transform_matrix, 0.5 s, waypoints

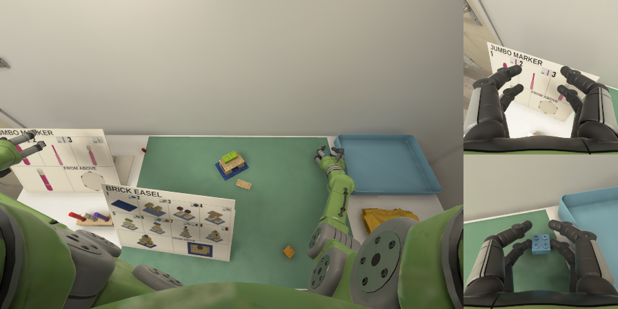R 592 -440 42, 86 -19 -47, -22 -98 0, 25, tips 19 -21 146, 18 20 146, -18 23 147, -18 -23 147. L 436 620 356, 77 28 -57, 34 -94 0, 62, tips 18 39 147, 18 -39 147, -18 -39 147, -18 39 147. Base. Head 0 60. Camera 99 0 872, 50 0 -87, 0 -100 0
right matrix: 0.457 -0.218 0.862 0.592 -0.102 -0.976 -0.192 -0.440 0.884 0.000 -0.468 0.042; gripper: 0.025; thumb: 0.019 -0.021 0.146; index: 0.018 0.020 0.146; middle: -0.018 0.023 0.147; ring: -0.018 -0.023 0.147
left matrix: 0.540 0.340 0.770 0.436 0.193 -0.940 0.280 0.620 0.819 -0.003 -0.574 0.356; gripper: 0.062; thumb: 0.018 0.039 0.147; index: 0.018 -0.039 0.147; middle: -0.018 -0.039 0.147; ring: -0.018 0.039 0.147
base: 0.000 0.000 0.000
head: 0.001 1.047

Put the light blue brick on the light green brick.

right matrix: 0.456 -0.217 0.863 0.591 -0.101 -0.976 -0.192 -0.441 0.884 0.000 -0.468 0.072; index: 0.018 0.021 0.146; middle: -0.018 0.019 0.146; ring: -0.018 -0.019 0.146
left matrix: 0.540 0.340 0.770 0.436 0.192 -0.940 0.280 0.621 0.819 -0.004 -0.573 0.356; thumb: 0.018 0.040 0.147
